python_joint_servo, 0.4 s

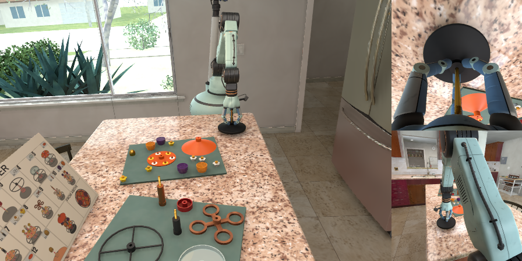R joints 88 31 106 9 41 -1, 5 -493 969, 0 -2 -100, -6 -100 2, 24, tips 0 -19 146, 18 10 146, -17 10 146. Torso joints 302. Base. Camera -124 -1918 1590, -4 91 -42, 100 2 -6
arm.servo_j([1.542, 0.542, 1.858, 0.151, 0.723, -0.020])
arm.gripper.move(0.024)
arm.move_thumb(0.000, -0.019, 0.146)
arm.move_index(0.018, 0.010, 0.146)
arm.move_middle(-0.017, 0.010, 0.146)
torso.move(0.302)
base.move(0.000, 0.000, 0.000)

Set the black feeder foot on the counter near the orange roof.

arm.servo_j([1.535, 0.633, 1.690, 0.140, 0.794, 0.002])
arm.gripper.move(0.009)
arm.move_thumb(0.000, 0.004, 0.133)
arm.move_index(-0.012, -0.006, 0.125)
arm.move_middle(0.012, -0.006, 0.125)
